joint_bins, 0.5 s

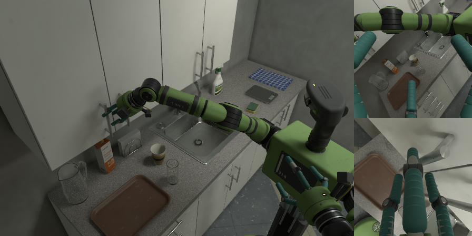R joints 130 -4 107 52 46 57 125, 605 -529 1500, 46 -58 -67, -3 -77 64, 42. L joints 80 32 -23 97 -35 80 -27, 336 63 1579, -42 -90 -7, -90 43 -4, 102. Torso joints 916. Camera 863 262 2147, -45 -63 -64, -81 58 0

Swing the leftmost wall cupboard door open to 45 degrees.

122 135 128 119 130 126 130 104 128 128 128 128 128 128 128 255 128
